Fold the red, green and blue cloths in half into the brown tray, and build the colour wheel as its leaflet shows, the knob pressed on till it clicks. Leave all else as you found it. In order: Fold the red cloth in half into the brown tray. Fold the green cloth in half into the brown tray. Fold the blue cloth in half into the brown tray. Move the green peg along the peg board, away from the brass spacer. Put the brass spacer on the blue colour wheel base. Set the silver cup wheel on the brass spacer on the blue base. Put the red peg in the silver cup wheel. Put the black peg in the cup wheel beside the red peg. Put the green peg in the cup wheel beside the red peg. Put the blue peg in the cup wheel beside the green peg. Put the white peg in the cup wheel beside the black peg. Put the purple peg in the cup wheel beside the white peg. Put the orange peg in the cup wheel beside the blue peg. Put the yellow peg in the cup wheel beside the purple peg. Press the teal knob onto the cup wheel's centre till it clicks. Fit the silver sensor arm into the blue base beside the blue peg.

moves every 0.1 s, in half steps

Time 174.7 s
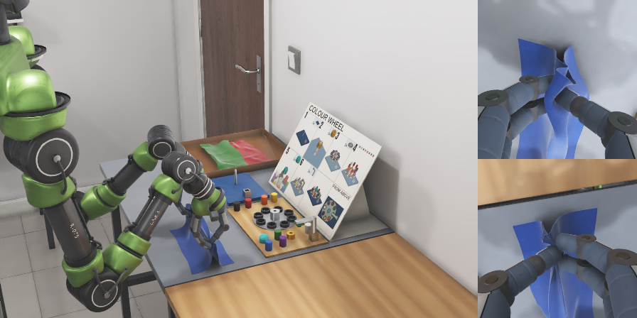C524 R479727628498600499405498468000t500495642i512507644m488507644e413725579 L463727673499600500592501538000t500505642i512493644m488494644e380724668

hold
hold
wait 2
R498492500 L498494498
R500486500 L498486498502500498500
R500472500502502498500 L498472500
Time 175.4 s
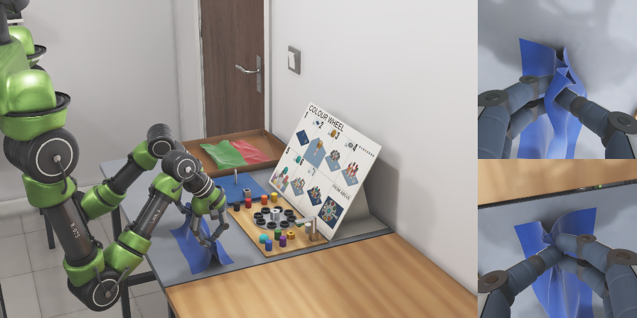C524 R479725629499600499405498468000t500495642i512507644m488507644e414725580 L463725673500600500592500538000t500505642i512493644m488494644e380724668

R502460500501502496500 L500460500501500496500
R502448502503502493500 L502448502501500496500
R505444503503502493500 L504442501501498494500
R511442504504502489500 L509440504502498491500
R515442505504500487500 L513442506504498489500
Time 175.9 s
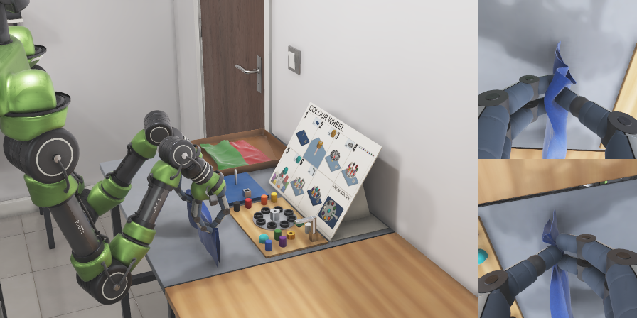C524 R481714629504600502405505470000t500495642i512507644m488507644e418723584 L465714673505600502592495539000t500505642i512493644m488494644e386723668

R522444508505498485500 L520444509505500485500
R528448511505498483500 L527446511507500484500
R533456514505500485500 L531454513507500484500
R533462514506500487500 L533462512506498487500
R527472511504500489500 L527474511504498489500
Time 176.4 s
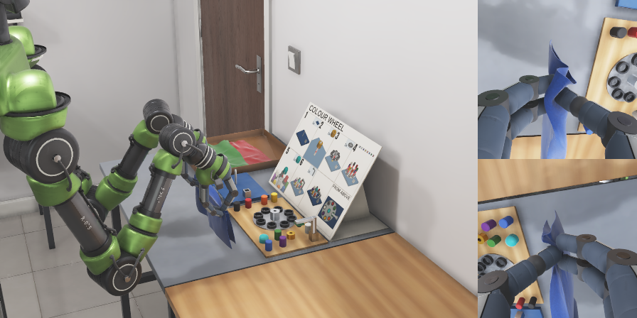C524 R488704632515599506406516469000t500495642i512507644m488507644e423721589 L471704676515599506591483539000t500505642i512493644m488494644e393720668

R520482507 L518482507502500491500
R509490502501500496500 Lt500484491
hold
L500498500
hold
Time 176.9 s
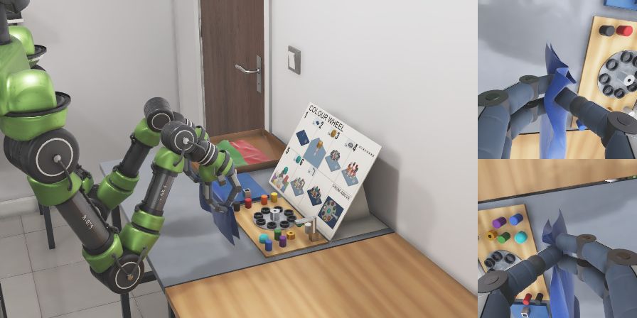C524 R490702633517598507407519470000t500495642i512507644m488507644e425720590 L473702677518598507590481538000t500505642i512493645m488494644e395720668

hold
hold
hold
hold
hold
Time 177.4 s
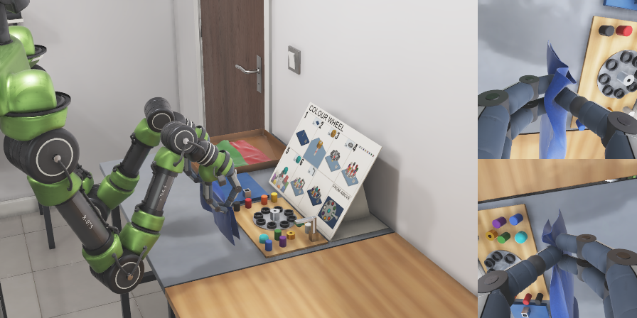C524 R490702633517598507407519470000t500495642i512507644m488507644e425720590 L473702677518598507590481538000t500505642i512493645m488494644e395720668

hold
hold
B500501500
B500506500
B500515500
B500524500
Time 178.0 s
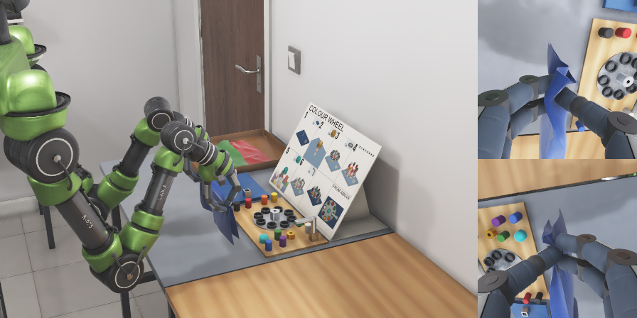C524 R489703635517598507407519470000t500495642i512507644m488507644e424720592 L473702679518598507590481538000t500505642i512493645m488494644e394720670

B500532500
B500539500
B500545500
B500551500
B500557500
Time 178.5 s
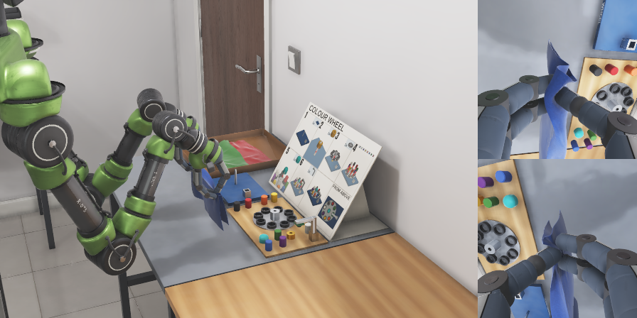C524 R482702655517598507407519470000t500495642i512507644m488507644e416720612 L465702699518598507590481538000t500505642i512493645m488494644e386720691

B501562500
B501566500
B500569500
B500571500
B500572500
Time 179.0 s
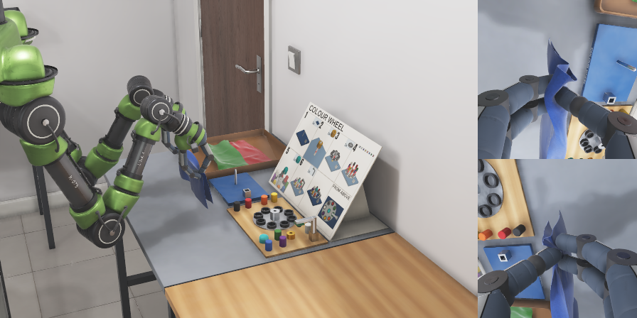C524 R469702689517598507407519470000t500495642i512507644m488507644e404720645 L452703733518598507590481538000t500505642i512493645m488494644e374720724

B500573500
B500573500
B501571500
B501568500
L498498498 B500565500
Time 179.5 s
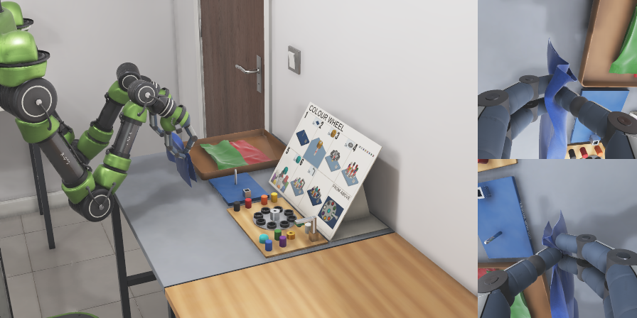C524 R455702724518598506407519470000t500495642i512507644m488507644e390720681 L439703768518598507590481538000t500505642i512493645m488494644e360720759

B500561500
B500556500
B500551500
B500545500
B500537500
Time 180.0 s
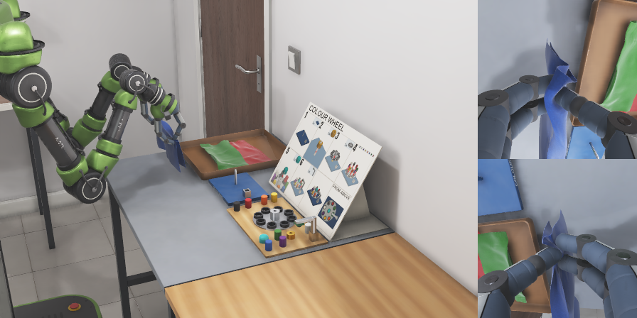C524 R445702752518598506407519470000t500495642i512507644m488507644e380720708 L428702796518598507590481538000t500505642i512493645m488494644e350720786

B500530500
B500522500
B501514499
B500506500
hold
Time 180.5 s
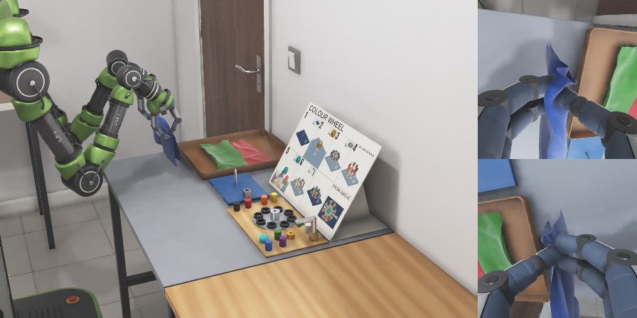C524 R441702761518598506407519470000t500495642i512507644m488507644e376720718 L424702805518598507590481538000t500505642i512493645m488494644e346720796

hold
hold
hold
hold
hold
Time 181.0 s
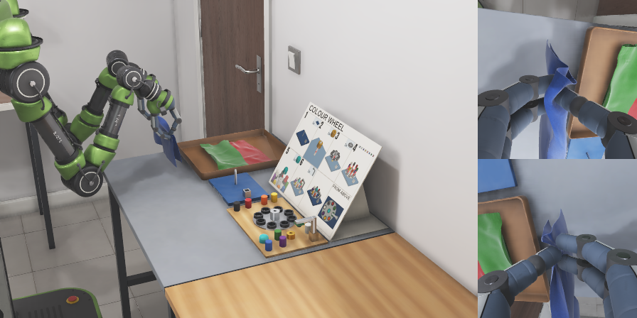C524 R441702761517598507407519470000t500495642i512507644m488507644e376720718 L425702805518598507590481538000t500505642i512493645m488494644e346720796

hold
hold
hold
hold
hold
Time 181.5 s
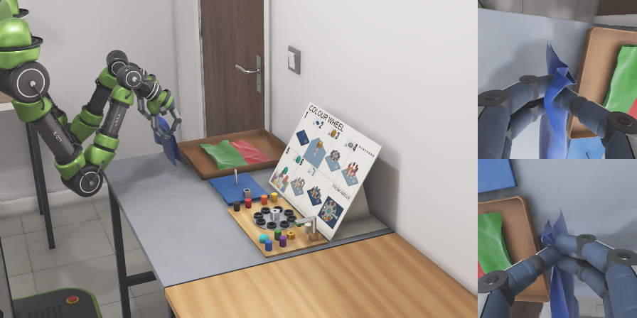C524 R441702761517598507407519470000t500495642i512507644m488507644e376720718 L424702805518598507590481538000t500505642i512493645m488494644e346720796

hold
R502498502 L502498502
R507498503 L507498503
R518498507 L518498507
R527498511498500502500 L527498511498500502500
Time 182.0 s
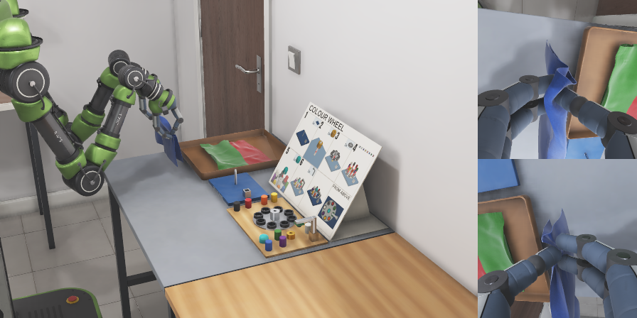C524 R443702762517598507407519470000t500495642i512507644m488507644e377719718 L426702806518598507590481538000t500505642i512493645m488494644e347719796

R540498517 L540498517
R551498521499500504500 L551498523499500504500
R560498526499500504500 L560498527499500504500
R566496528499500504500 L564496529499498504500
R568496528 L567496530499498504500
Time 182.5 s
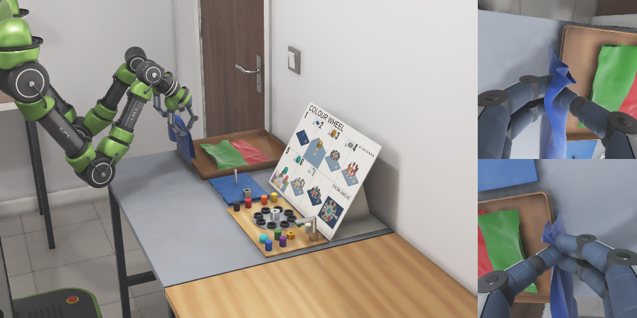C524 R456702767514599505406515469000t500495642i512507644m488507644e386715723 L439702811514599506591485539000t500505642i512493645m488494644e356715799

R568496528498498502500 L568496528497498505500
R568498528499498504500 L568498528
R569498530 L569498530498500502500
R569498530499500504500 L568498528499500504500
R569498530499500504500 L571498530499500504500
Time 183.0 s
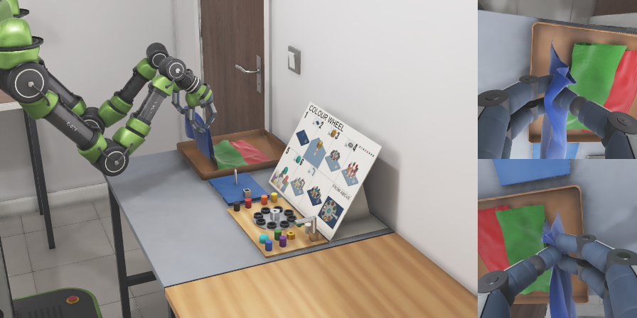C524 R470702773511599504406511468000t500495642i512507644m488507644e396707728 L453702817511599504591489540000t500505642i512493645m488494644e367707802

R573498529499500506500 L571498530497500505500
R575498529497500507500 L573500531497500507500
R575500529497500507500 L573500531497500507500
R573502531497500507500 L573502531497500507500
R571504530497500507500 L571504530497500507500
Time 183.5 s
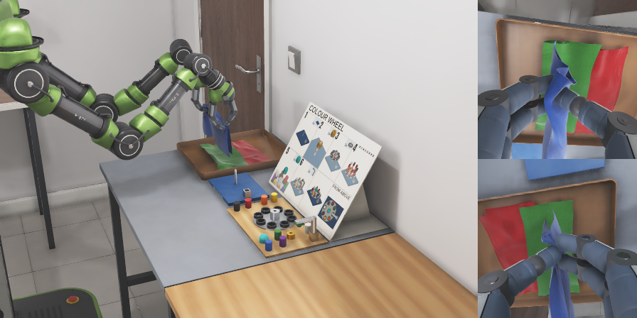C524 R486703780504600501405505468000t500495642i512507644m488507644e407696733 L469703824505600502592495540000t500505642i512493645m488494644e379696806

R566506526497500507500 L566506526497500507500
R557512522499500506500 L557510522497500505500
R548518518 L546516518499500504500
R535524514 L535524514
R524528510 L524530510500500500500
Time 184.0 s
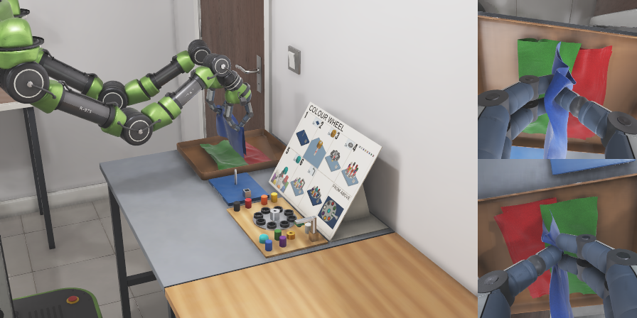C524 R499707785500600500405500468000t500495642i512507644m488507644e415685737 L482707829499600500592501540000t500505642i512493645m488494644e387685809

R515526505 L515526505
R509520502 L507520503
L502510502
R498506498 L500506500
R496506499 L498506498
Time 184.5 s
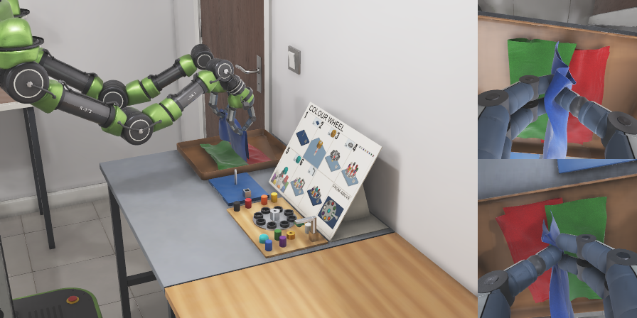C524 R501710786500600500405500468000t500495642i512507644m488507644e416685737 L484710830500600500592500540000t500505642i512493645m488494644e387685810

R496510499 L496510499
R496512499 L494512499
R493514497 L493512497
R493512497 L491512498
R491512496 L491510496
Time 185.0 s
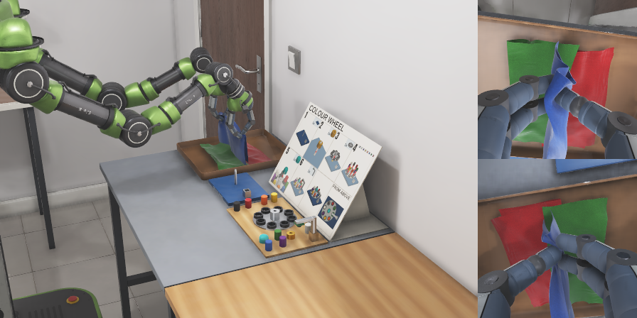C524 R500713786500600500405500468000t500495642i512507644m488507644e414687736 L483713830500600500592500540000t500505642i512493645m488494644e386687810

R489510496 L489510496
R485510495 L487510494
R485508495 L485508495
R485504495 L485506495
R489502494 L487504496
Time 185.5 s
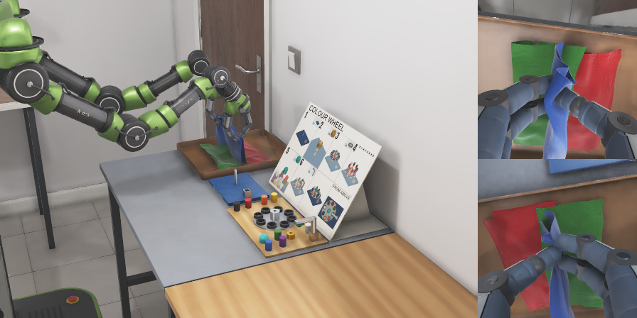C524 R498715785500600500405500468000t500495642i512507644m488507644e412690735 L480716829500600500592500540000t500505642i512493645m488494644e384690809

R491502496 L491502496
hold
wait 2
L498498500
L500498502
L507500503
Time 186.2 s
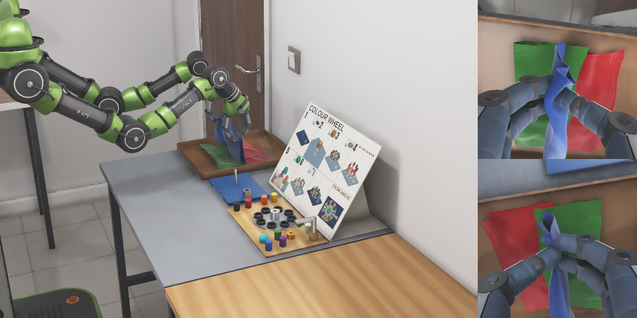C524 R497716785500600500405500468000t500495642i512507644m488507644e412691735 L480716829500600500592500540000t500505642i512493645m488494644e384690809

L511502504
L511504504
L511506502
L508508501
L506510501
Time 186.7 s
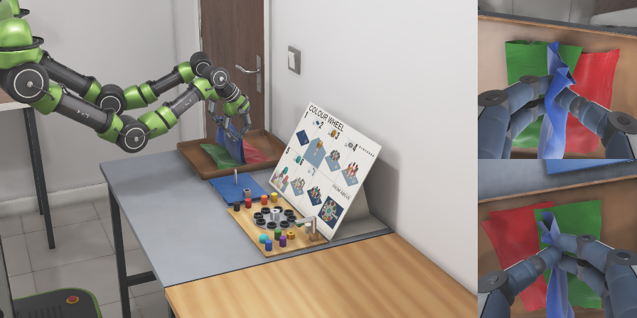C524 R497716785500600500405500468000t500495642i512507644m488507644e412691735 L483717829500600500592500540000t500505642i512493645m488494644e385688809

L504512499
L504512499
L502512498
hold
L498502498
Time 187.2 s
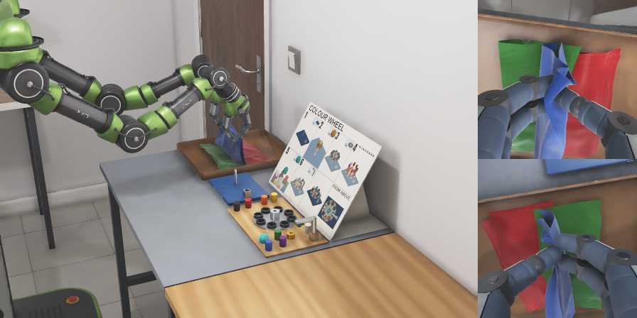C524 R497716785500600500405500468000t500495642i512507644m488507644e412691735 L484720829500600500592500540000t500505642i512493645m488494644e385688809

hold
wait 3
L498500498
R496500499 L496500499500500498500
R493504497500500498500 L494502499501500496500
R491510498501500496500 L489504498503500493500
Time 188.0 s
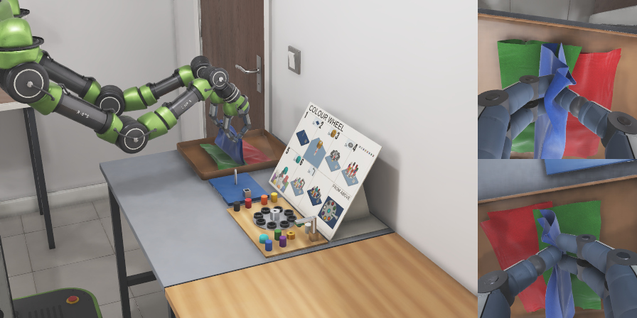C524 R497717784501600500405501468000t500495642i512507644m488507644e412691734 L483721829501600500592499540000t500505642i512493645m488494644e385689809

R489514496503500493500 L487508496504500491500
R487516496502500491500 L485512495504500489500
R485520495504500489500 L483512495504500487500
R483520495504500487500 L480514493505500485500
R482522493506500487500 L480516493507500482500
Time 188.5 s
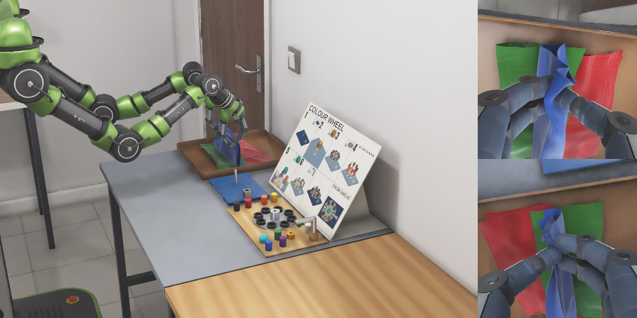C524 R494721784508600503406509468000t500495642i512507644m488507644e406698732 L481723828511599504591489540000t500505642i512493645m488494644e378697807

R480520491505500485500 L478516492507500482500
R480520491505500485500 L478516492509500480500
R478520492505500485500 L478516492509500480500
R478520492505500485500 L476518492509500480500
R478520490507500482500 L476518492507500480500
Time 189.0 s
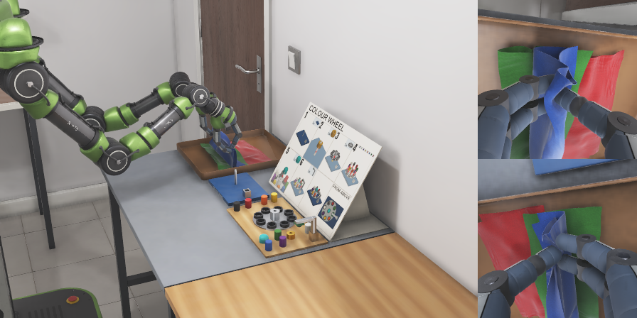C524 R490725782520598507407521469000t500495642i512507644m488507644e398706727 L476727827525596510588473539000t500505642i512493645m488494644e367707805

R478520490507500482500 L476518490507500480500
R478520492505500485500 L478516492507500480500
R478518492505500485500 L478516490507500480500
R478518492505500485500 L478514492507500480500
R478520492505500485500 L476514492509500480500
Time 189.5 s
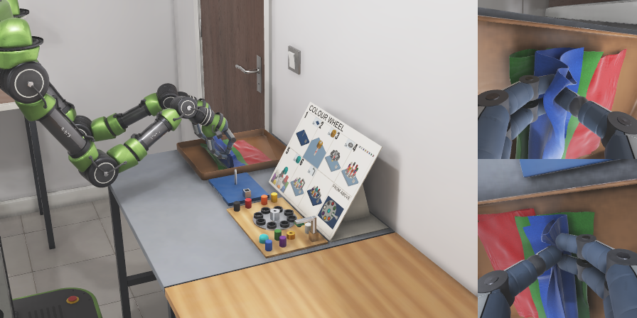C524 R486730780531594512411533470000t500495642i512507644m488507644e388714722 L472731825539591515583458537000t500505642i512493645m488494644e356715802

R476520492505500485500 L476514492509498480500
R478520492505500485500 L476514490509500480500
R478518490505500485500 L478514490507500480500
R478518492506500487500 L478512492507500482500
R480516491506500487500m500490496 L480512493505500485500
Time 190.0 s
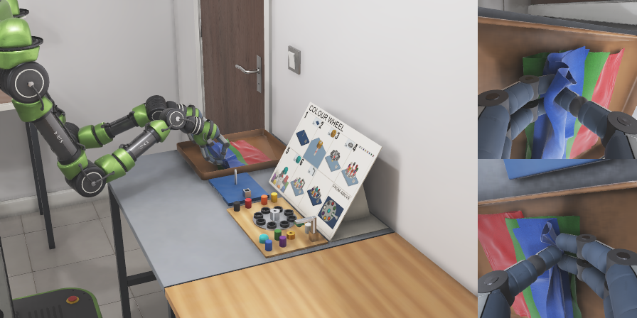C524 R482734779541590515415544472000t500495642i512507644m488507644e379719716 L468734824551584520576445534000t500505642i512493645m488494644e344721800

R482514493504500489500 L482510493506500487500
R487510494502500491500 L485508495504500487500
R489506496503500493500i500490496 L489504496i500514493
L491502498503500493500
Rt500511495
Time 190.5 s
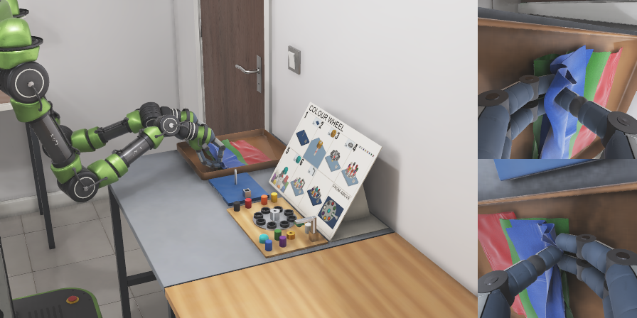C524 R480736778546587517417549473000t500495642i512507645m488507645e374722713 L466735823557579522572439533000t500505642i512493645m488494644e338723799

hold
hold
R493500497t500512494
R487500496502500498500 L496500499
R485500495t500507497i500493497m500494497 L493498497t500490495i500509496m500509496
R485498495t500497501i500501500m500502500 L491496496t500502501i500499500m500499500
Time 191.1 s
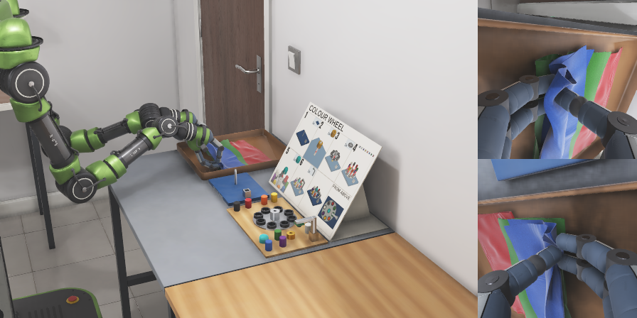C524 R478736777547587518418550473000t500495642i512507645m488507645e372722712 L465735823558579522572438532000t500505642i512493645m488493644e337723799

R487496494t500487503i500509502m500509502 L489494496t500512504i500491502m500490502
R489496496t500488503i500508502m500508502 L489496496t500513504i500491502
R489494496t500485503i500512502m500512502 L491496496t500516503i500487502m500487502
R491494496t500494501i500505501m500505501 L491496496t500507501i500494501m500495501
R489494496498500502500t500493500i500507500m500507500 L489494496498500502500t500506500i500493500m500494500
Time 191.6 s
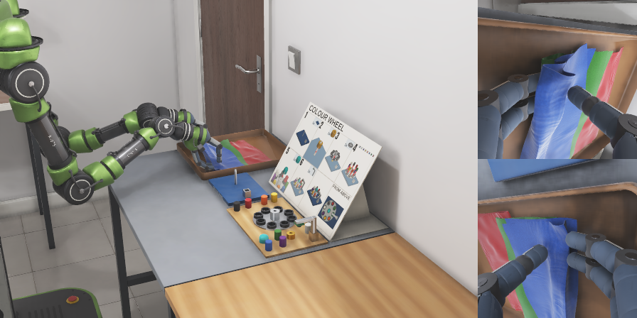C524 R476735776547586518418550473020t500481646i512518647m488518647e371723711 L463735822558579522572438532022t500520646i512482647m488482647e335723799

R489494496499500504500 L487496494499500504500
R485492497499500504500 L482496493497500507500
R485492495499500504500 L480496491498500509500
R482492493497500507500 L478494492496500511500
R482492493 L476494492496500511500
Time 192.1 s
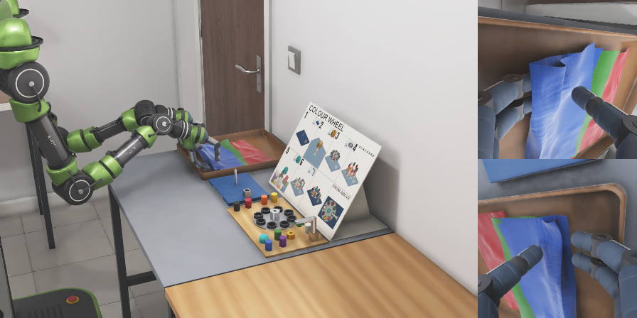C524 R474734775544588517416547472028t500477645i512522647m488522647e370723711 L460734820554582521575443534027t500523645i512478647m488478646e334724798

R482492493497500507500 L476494492496500511500
R482492493 L476492490496500511500
R482488493497500507500 L476488490496500511500
R483486495i500503500m500501500 L476484490496500511500t500501500m500499500
R487484496499500504500 L480484493498500509500
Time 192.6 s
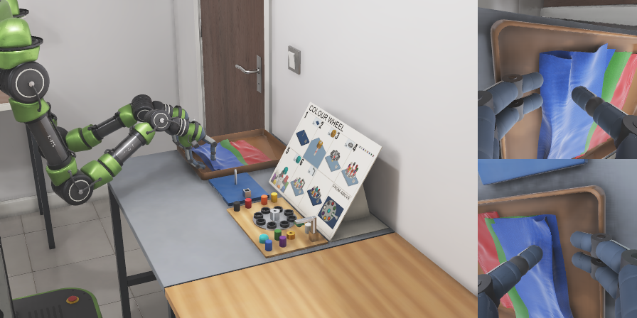C524 R470733774541590516415543472028t500477645i512521646m488522647e370723711 L455733818547586518579449535028t500523645i512478647m488478646e334724798

R491486498t500498500i500503500m500502500 L487486494497500507500t500502500i500498500m500498500
R491482496499500504500i500502500 L487484496497500507500
R489476494499500506500t500497500i500503500m500503500 L485476495496500509500t500503500i500497500m500497500
R484470493497500507500 L480468493496500511500
R482464493496500509500t500498500i500502500m500503500 L480462491494500513500t500503500i500498500m500497500
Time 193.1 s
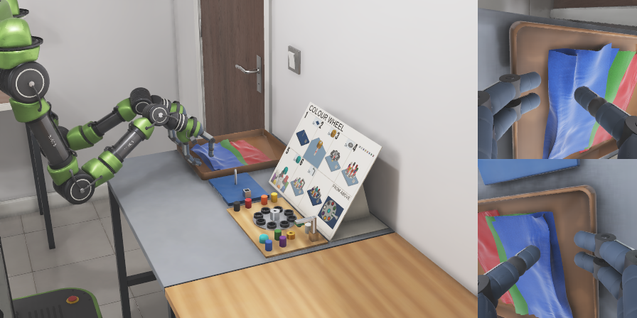C524 R468728773537592515413540471034t500474645i512525646m488525647e371723711 L452728817541590516582456537034t500526645i512475647m488475646e336723798

R480460493496500509500 L478460492495500515500i500498500
R480458493496500511500t500498500i500502500m500502500 L478458492495500515500i500498500m500498500
R480460491496500513500 L479458494495502517500t500501500
R482458491496500513500t500498500m500501500 L479456496495502515500t500501500i500498500m500499500
R482460491496502511500m500501500 L481460497495502515500i500499500m500499500
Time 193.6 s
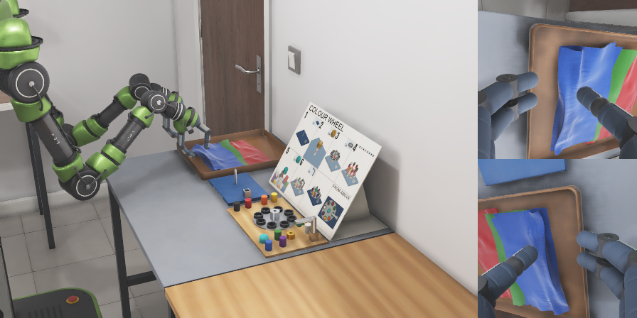C524 R464720771529595512410532470038t500472645i512527646m488527647e375721715 L447720815531594512587467538038t500528645i512473647m488473646e343721799

R484466493496500509500 L483464497494500513500
R487474494497500507500 L487474498
R491482496497500505500 L491482498497500507500
hold
L498494498
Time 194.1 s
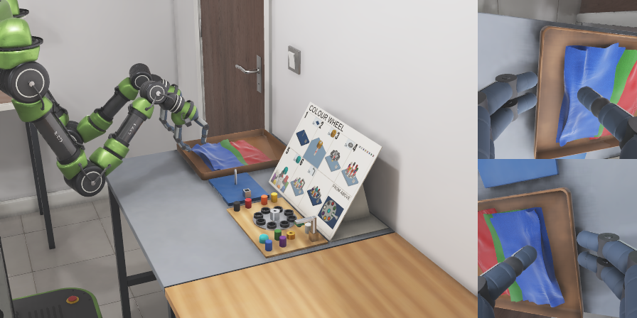C524 R461715770525596509408527470040t500471645i512527646m488528647e378719717 L445715815524597509589474538039t500529645i512472647m488472646e348719799

R498498500500500502500
hold
hold
R497498494500502500500 L498498500500498500500t500501500i500499500
R496498489 L496496501500496498500t500502500m500498500
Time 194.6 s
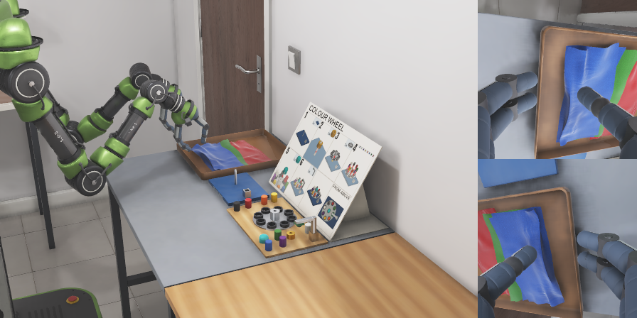C524 R461715770524597509408526470040t500471645i512527646m488528647e379719718 L445715815524597509589474538039t500529645i512472647m488472646e348719799

R492498477500506502500 L494494503498490498500
R490496467500508502500 L493492505495486497500t500502500i500497500m500497500
R488494456501512504500 L493488507493480495500t500502500
R485494444501516504500 L492484510493476493500t500503500i500496500m500497500
R481494432501518506500 L490482512491472494500
